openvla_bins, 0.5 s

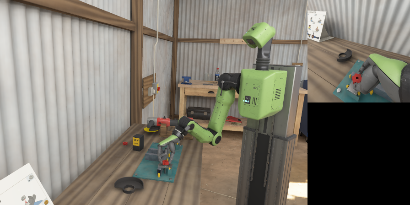R 56 291 1207, -4 96 -27, -100 -3 4, 12, tips 14 27 124, 16 64 125, 7 45 63, -10 43 56. Base. Camera 1405, 2 -98 -21

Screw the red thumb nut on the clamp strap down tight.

128 128 129 76 150 139 0 128 128 128 128 128 128 128 128 128 128 128 128 128 128 128
